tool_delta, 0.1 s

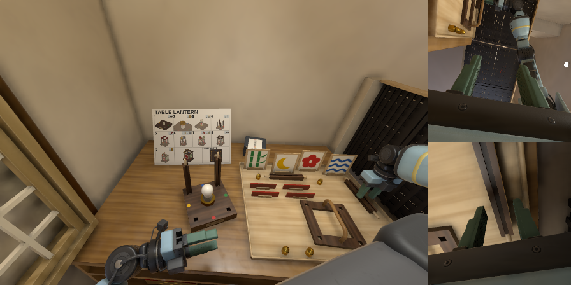R 633 559 420, 0 100 -2, 100 0 -4, 38. L -4 446 196, 97 -1 23, 0 -100 0, 52. Base. Camera 1453, 0 57 82, 100 0 0

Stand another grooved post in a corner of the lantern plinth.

R501500521500500500500 L500500500 B500500500
